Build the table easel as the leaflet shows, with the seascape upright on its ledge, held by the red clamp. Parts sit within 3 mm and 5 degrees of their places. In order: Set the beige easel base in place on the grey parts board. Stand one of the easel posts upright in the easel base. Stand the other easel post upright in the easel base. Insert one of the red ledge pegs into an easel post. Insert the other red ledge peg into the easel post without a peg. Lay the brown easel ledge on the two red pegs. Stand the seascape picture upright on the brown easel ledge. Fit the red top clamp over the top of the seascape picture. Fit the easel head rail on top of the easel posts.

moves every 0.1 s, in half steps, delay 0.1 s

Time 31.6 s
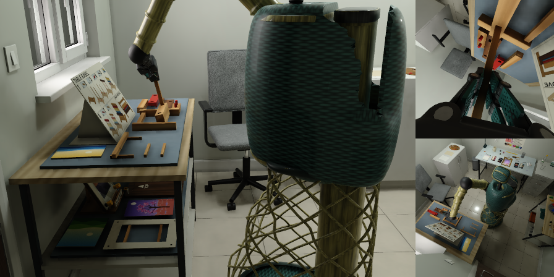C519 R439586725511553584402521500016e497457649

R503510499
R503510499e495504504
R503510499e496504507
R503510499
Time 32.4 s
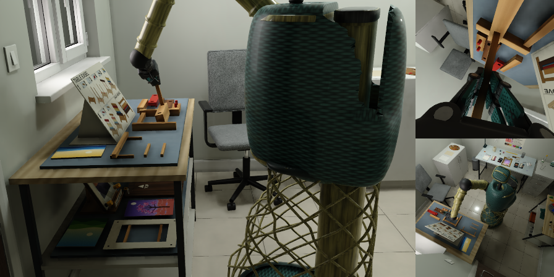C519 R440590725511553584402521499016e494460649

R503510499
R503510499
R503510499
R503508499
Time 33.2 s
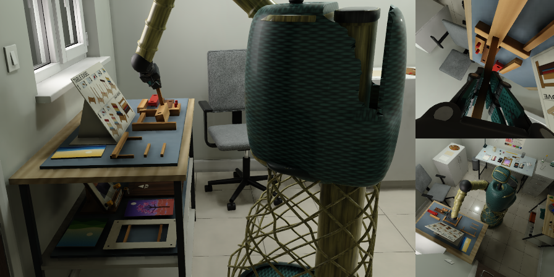C519 R441593725511553584402521499016e492461649

hold
hold
hold
R499496497
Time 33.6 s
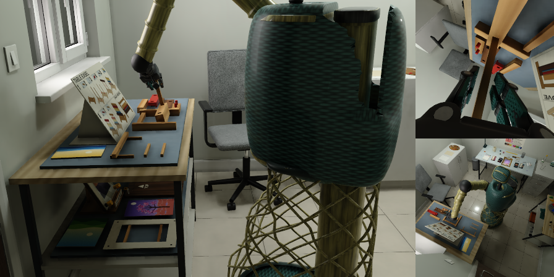C519 R441594725511553584402521499035e492461649

R497484486
R496472471e517482489
R493462460e522476486
R492462454497502501500e524476482
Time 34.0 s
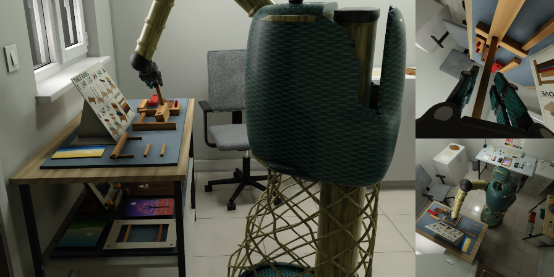C519 R440590721510553584402521499035e495458646

R487476443489502502500e529474500
R486494431476502503500e531474530
R481516410459504504500e534478568
R475536390443506506497e533490602
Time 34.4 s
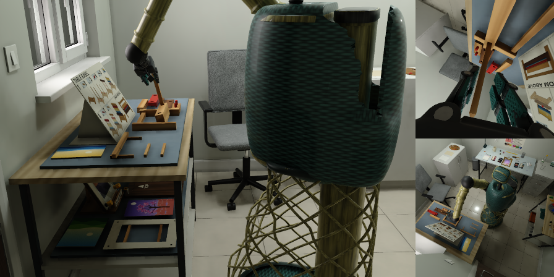C519 R437586707510564577402519498035e502452652

R471544377436506506497e528504620
R471542375433506506500e519520626
R472542373433506506500e511536628
R472542373433506506500e502554626
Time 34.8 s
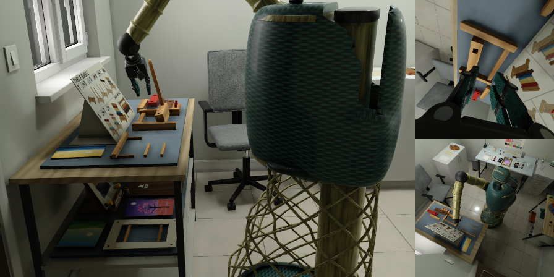C519 R430595680509591540401512495035e507456676

R472542373432506505500e495570626
R472542373432508505500e490588623
R472540373433508503500e483604619
R472540373433506503500e478620613
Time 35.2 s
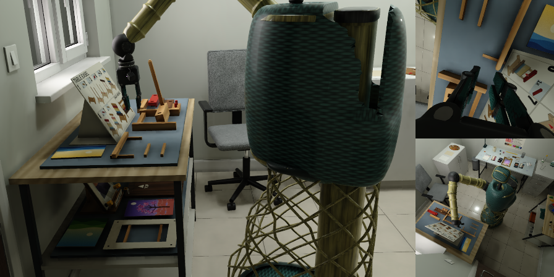C519 R424603653505600493400505495032e504473700

R472538380435506504500e478632605
R476538392439508505500e479640592
R483542424456506504500
R490546457477504502500
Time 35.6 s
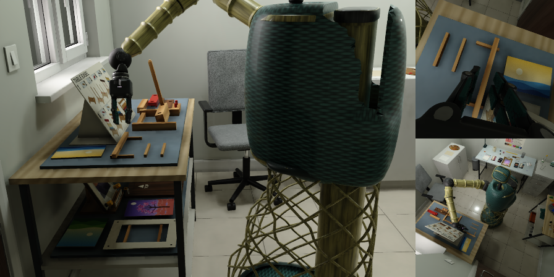C519 R418611629501587451400501499032e499498716

R496538481490502501500
R500528493
R502518501
hold
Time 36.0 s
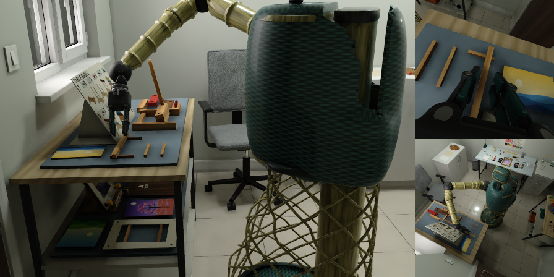C519 R417618625500584446400500499032e497505717

hold
hold
R500514500
R500526500
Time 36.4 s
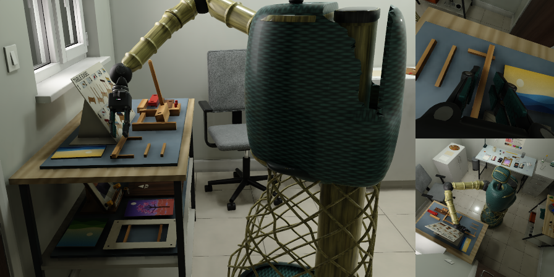C519 R417619625500584446400500500032e496505717

R500534500e491526503
R500536500499500502500
R500534500
R500528500
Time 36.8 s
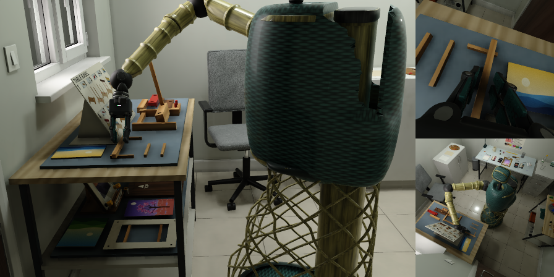C519 R417627625500584445400499500032e494511718

R501516498
hold
R500500500500500500469
hold
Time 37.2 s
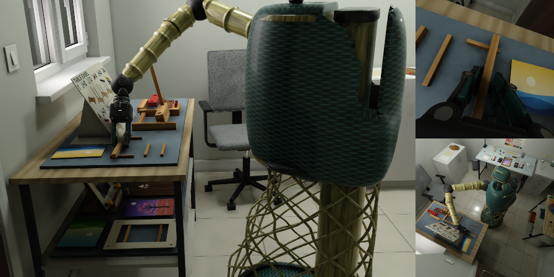C519 R417630625500584445400499499032e494512718

hold
hold
hold
hold
R500480500
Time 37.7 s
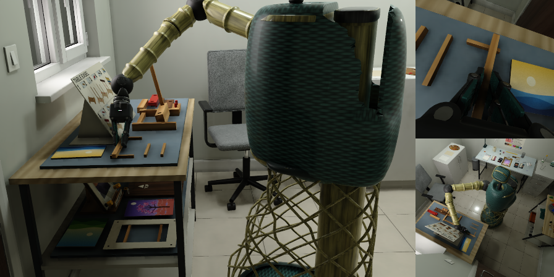C519 R417630625500584445400499499016e494512718

R500460500
R502444504e520468506
R506442509503500499500e521464504
R509446530520498499500e518420473
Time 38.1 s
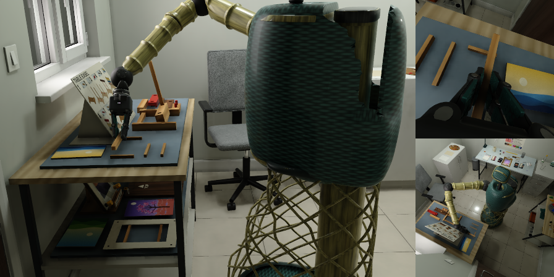C519 R417619626499584446400499500016e498505719

R517452554543496497500e513382434
R524448579561494495500e519374424
R531442598574492494500e522372406
R531438612578492494500e519366378
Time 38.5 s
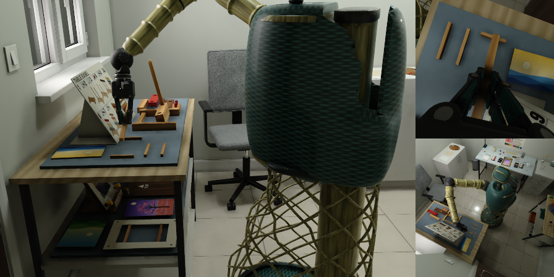C519 R423608642504598483400503496016e502479704

R533438616581492494500e515372351
R534434614584492493500e512392337
R534432614585492492500e507416331
R533432616583492491500e499440329
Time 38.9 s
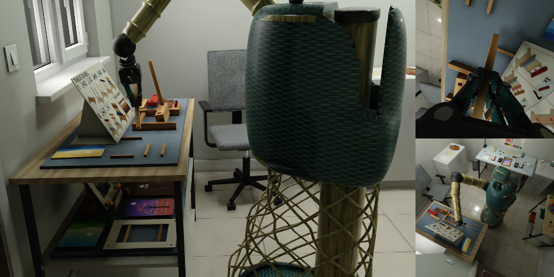C519 R431594667508591541401512495016e505456673

R533432613580492491500e492466350
R527444593572494493500e482490380
R524464572559496494500e472508397
R519500544537496496500e471518432
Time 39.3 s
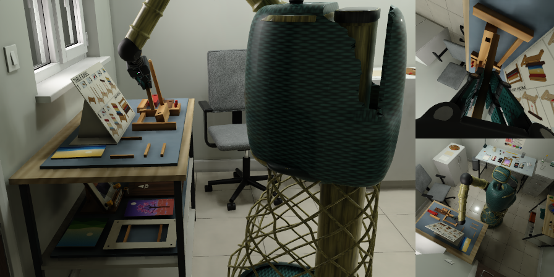C519 R437583688511559580402520498016e502452647

R516530520
R512536508
R506526502
R503512499
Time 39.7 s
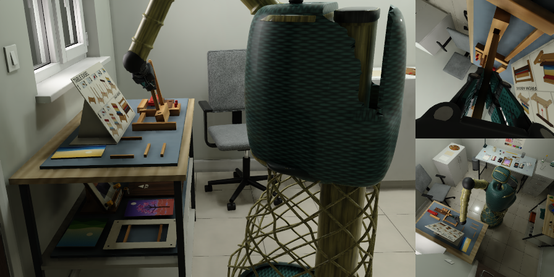C519 R440589690511554584402521499016e497456643

R501504498
hold
hold
hold
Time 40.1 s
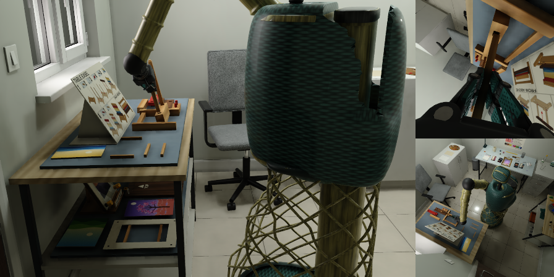C519 R440590690511554584402521499016e497456643

hold
R503502499502502501500
R506504502503504502500
R504508501
R503510499
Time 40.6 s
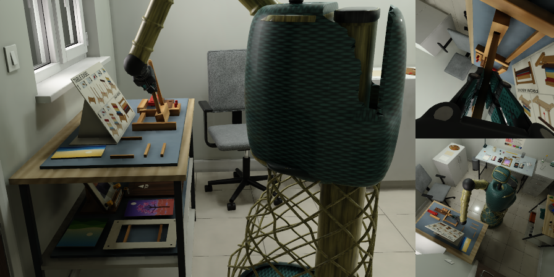C519 R441591690512553584402520501016e496457642

R503510499
R503510499e496504507
R503510499e495506518
R503512499e495508526
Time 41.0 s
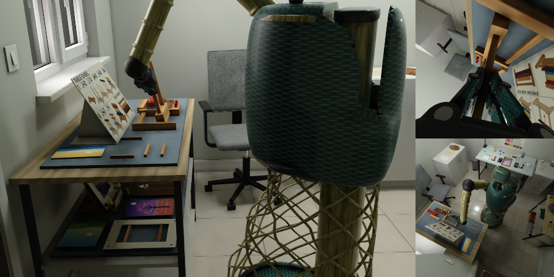C519 R441593690511553584402520501016e495458643

R503510499e496508531
R503508499e496506531
R504510501e495506518
R504512501e494506508
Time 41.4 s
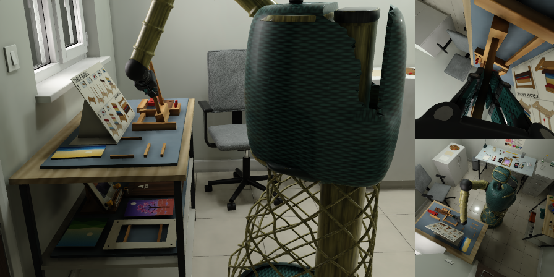C519 R442595690511553584402520501016e494460648

R503510499
R503510499
R503512499
R500498500
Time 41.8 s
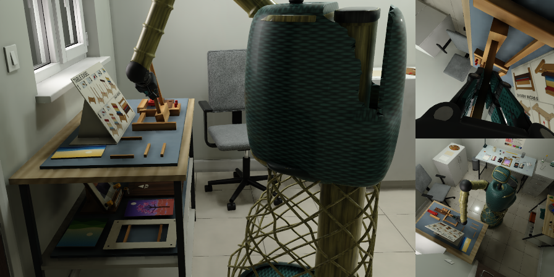C519 R442597690511552584402520500016e492461648

hold
R500492500
hold
hold
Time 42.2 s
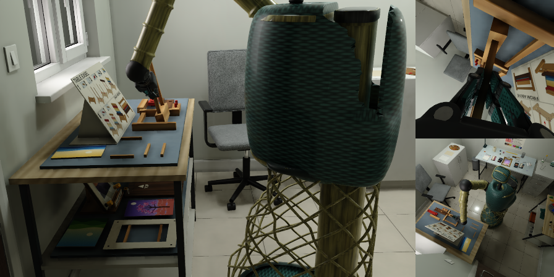C519 R442596690511553584402520501016e493460648

hold
R502502501
R503506499
R503508499
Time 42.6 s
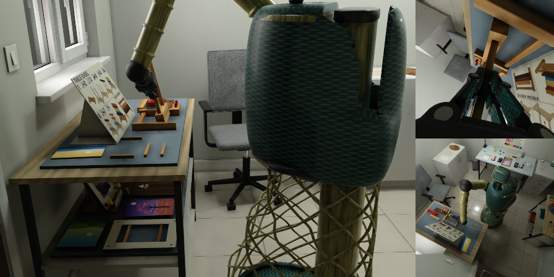C519 R442597690511553584402520501016e493461648

R503510499
R504510501
R504510501
R503510499
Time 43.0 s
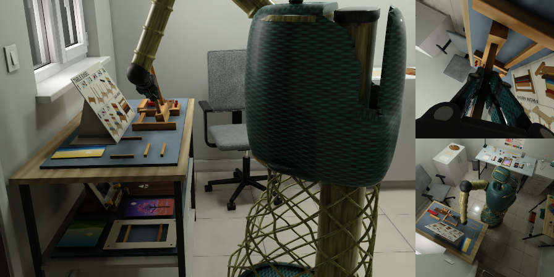C519 R443599690511553584402520500016e492462648

R504514501
R504514501
R506512499e494508508
R504510498500502500500e494506508
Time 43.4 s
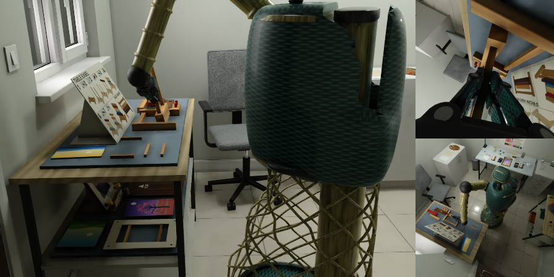C519 R443601690511552585402520500016e490463648

R500500500500500500500e501500498
Re502498497
hold
R500498500500502500500
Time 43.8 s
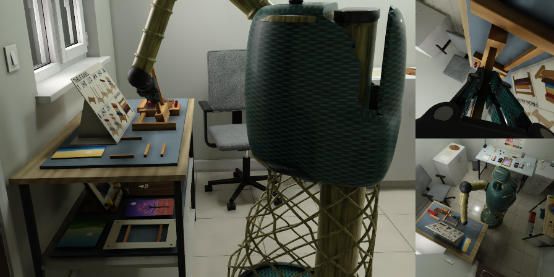C519 R443601690511552585402520500016e491463648

hold
R501498498500500500500
hold
R504502498
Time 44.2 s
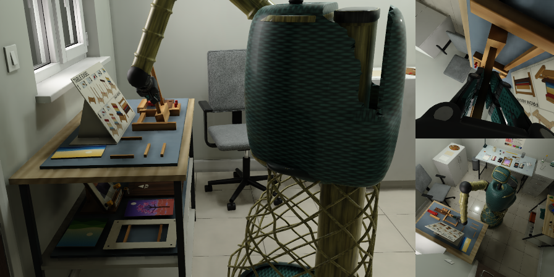C519 R443601690511552584402520500016e491463648

R504504498
R504506498
R500500500
hold
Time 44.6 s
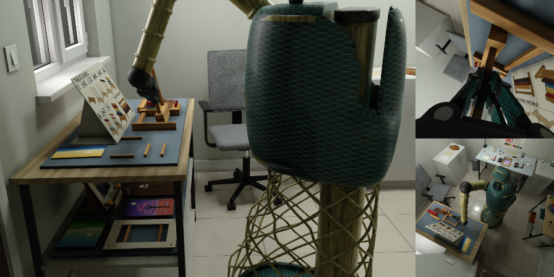C519 R443601690511552585402520500016e490463647

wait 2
R501498498
hold
R501494498
R498484499
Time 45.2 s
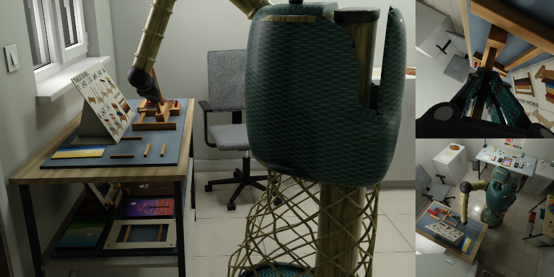C519 R443601690511552584402520500016e491463647

R496474499
R494470498
R494468498
R494466498e519482508
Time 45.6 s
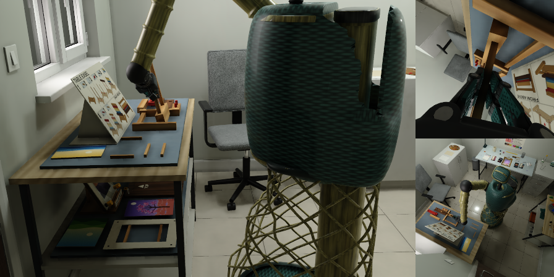C519 R442596690511553584402520501016e494460647

R496470499
R496478499
R496484499
R498490499
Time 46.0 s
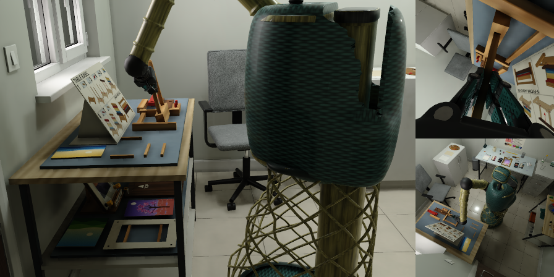C519 R441590690511553584402520501016e497457648

R500494500
R500496500
hold
hold
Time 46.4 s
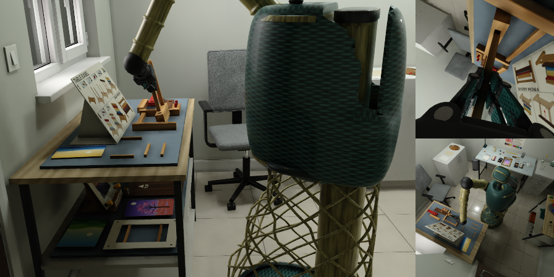C519 R441589690511553584402520501016e497456648

hold
R500502500
R500506500
R501510498
R501512498
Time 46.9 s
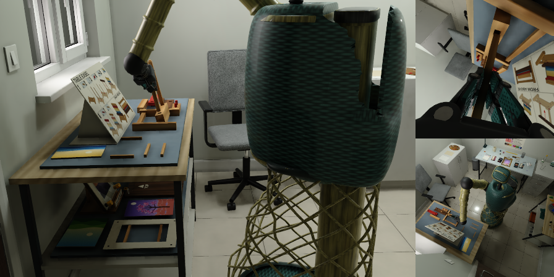C519 R441590690511552584402520501016e497457647

R503512499
R503510499
R503510499
R503510499e494506506
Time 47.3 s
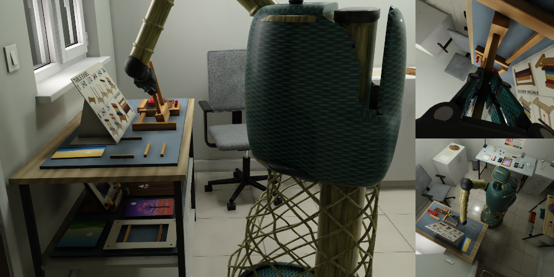C519 R441592690511552584402520501016e495459647

R503510499e494506508
R503510499
R503510499
R501510498
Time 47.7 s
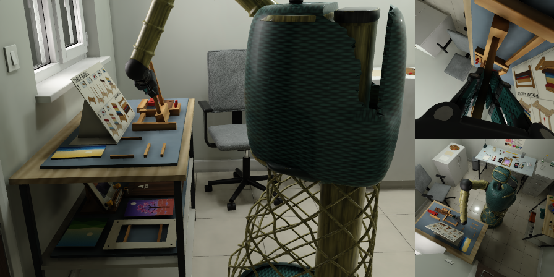C519 R442595690511552584402520501016e494460648

R501510498
R503510499
R503510499
R503510499
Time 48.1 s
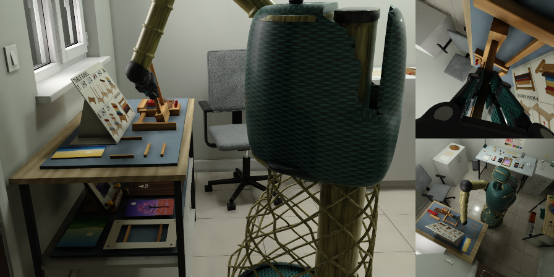C519 R442597690511552584402520501016e492461647

R503510499
R503510499
R503510499
R501510498
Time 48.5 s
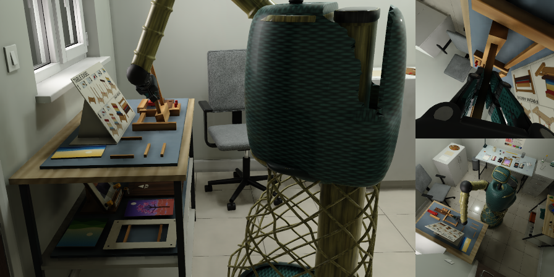C519 R443599690511552584402520501016e491462647

R501510498
R503512499e496508507
R500498500e502500501
hold
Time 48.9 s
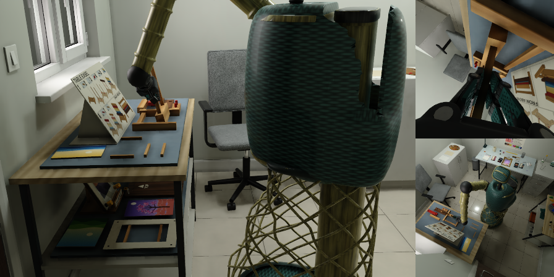C519 R443601690511552585402520500016e491463647

hold
R501500498
hold
hold
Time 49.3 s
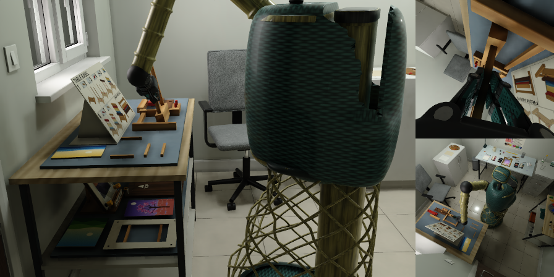C519 R443600690511552585402520501016e491463646

R501500498
R501504498
R501508498
R504510498
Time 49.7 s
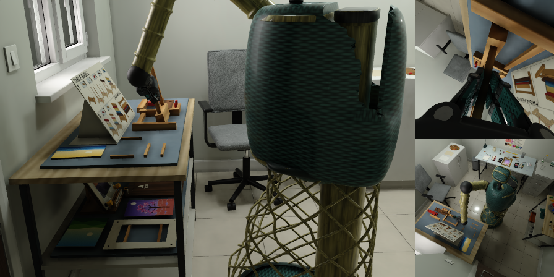C519 R443600690511552585402520500016e491463646

R504510498
hold
R500500500500500500500
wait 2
R501498498
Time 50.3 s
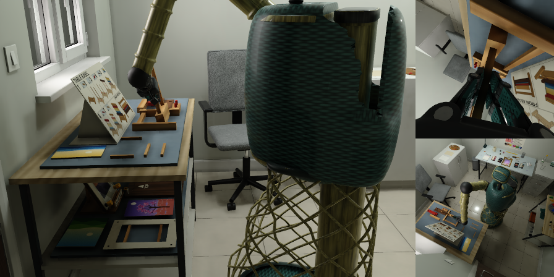C519 R443601690511552585402520500016e490464646

hold
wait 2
R501500498498502499500
R501504498
hold
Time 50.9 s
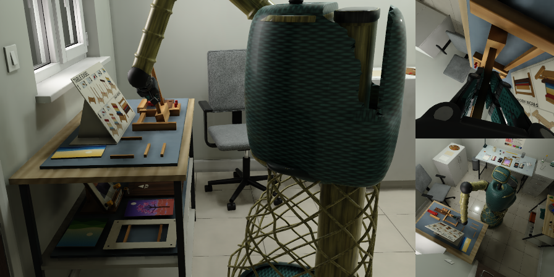C519 R443602690511552584402520501016e490464646

R501502498500500500500
hold
hold
R501500498500500500519
hold
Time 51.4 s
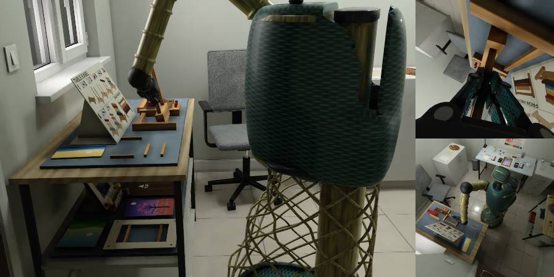C519 R443602690511552584402520500016e490464646

hold
R500500500
R498496496
R497484483
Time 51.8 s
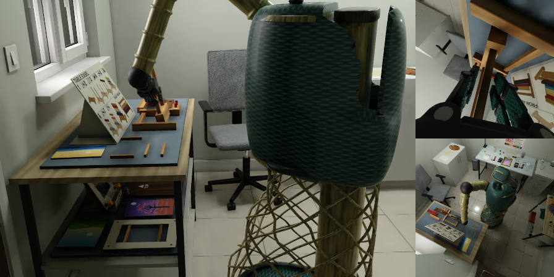C519 R443602690511552584402520500035e490464645

R496472471
R494464462
R499462461497502498500e523476494
R520468470489502495500e532468524
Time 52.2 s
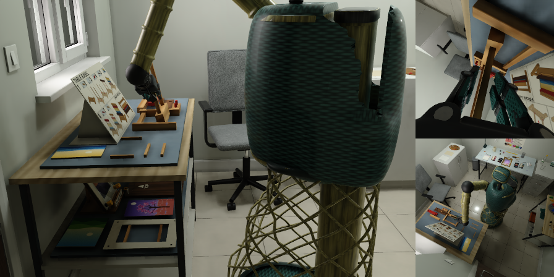C519 R442596683511553584402520500035e494459642

R547480488476502489500e548458544
R584492511460504481500e568444545
R607500530445504475497e585438557
R605506548434502473500e590446592
